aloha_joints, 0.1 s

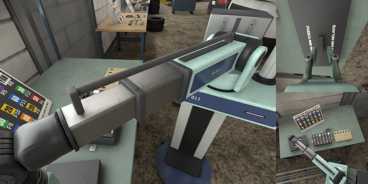R joints 28 89 109 109 0 -89 120, 651 -314 102, 0 0 -100, -54 84 0, 32. Torso joints 709. Base. Camera 646 -88 537, -71 -35 -62, -44 90 0
[0.481, 1.557, 0.109, 0.109, 0.001, -1.558, 2.096, 0.33, 0.709, 0.000, 0.000, 0.000]

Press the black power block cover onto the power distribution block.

[0.483, 1.526, 0.110, 0.110, 0.001, -1.526, 2.093, 0.33, 0.709, 0.000, 0.000, 0.000]
